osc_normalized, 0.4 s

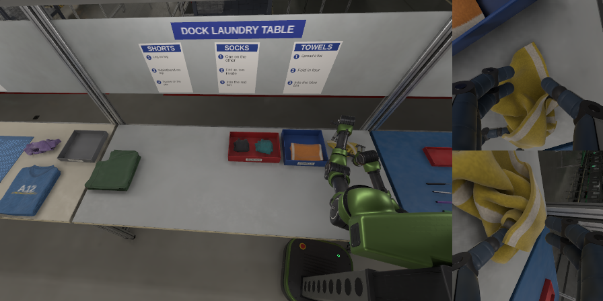R 707 -31 70, 87 -15 -47, 46 -8 88, 43, tips 0 -31 146, 12 30 146, -12 30 147. L 786 102 87, 0 0 -100, 92 -40 0, 33, tips 0 26 146, 12 -25 147, -12 -24 147. Base. Camera -227 573 1248, 53 18 -83, 25 -97 -5

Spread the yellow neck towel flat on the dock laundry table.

[-0.015, -0.001, -0.017, 0.000, 0.000, 0.000, 0.55, 0.000, 0.035, 0.000, 0.000, -0.035, 0.000, 0.000, -0.035, 0.000, 0.000, 0.000, 0.000, 0.000, 0.000, 0.000, 0.48, 0.000, 0.000, 0.000, 0.000, 0.000, 0.000, 0.000, 0.000, 0.000, 0.000, 0.000, 0.000]
